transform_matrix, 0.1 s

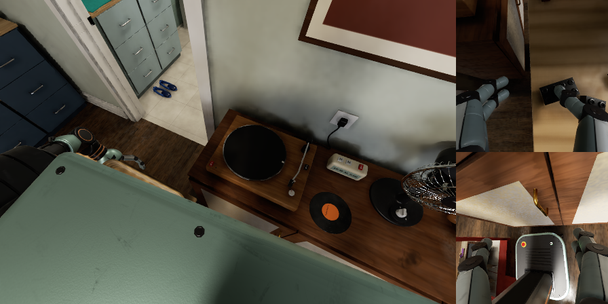R 170 -175 726, 48 34 -81, 0 -92 -39, 126, tips 0 -75 146, 12 74 147, -12 74 147. L 238 503 880, -2 -54 -84, -98 17 -9, 74, tips 0 45 146, 12 -46 147, -12 -46 147. Base. Camera 110 24 1630, 44 18 -88, 37 -93 0
right matrix: 0.877 -0.005 0.480 0.170 -0.190 -0.922 0.338 -0.175 0.441 -0.387 -0.810 0.726; gripper: 0.126; thumb: 0.000 -0.075 0.146; index: 0.012 0.074 0.147; middle: -0.012 0.074 0.147
left matrix: -0.191 -0.982 -0.018 0.238 -0.826 0.170 -0.537 0.503 0.530 -0.087 -0.844 0.880; gripper: 0.074; thumb: 0.000 0.045 0.146; index: 0.012 -0.046 0.147; middle: -0.012 -0.046 0.147
base: 0.000 0.000 0.000

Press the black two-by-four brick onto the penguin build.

right matrix: 0.877 -0.005 0.480 0.169 -0.189 -0.922 0.337 -0.175 0.441 -0.386 -0.810 0.726
left matrix: -0.183 -0.983 0.002 0.246 -0.860 0.159 -0.485 0.534 0.476 -0.090 -0.875 0.877; middle: -0.012 -0.045 0.146
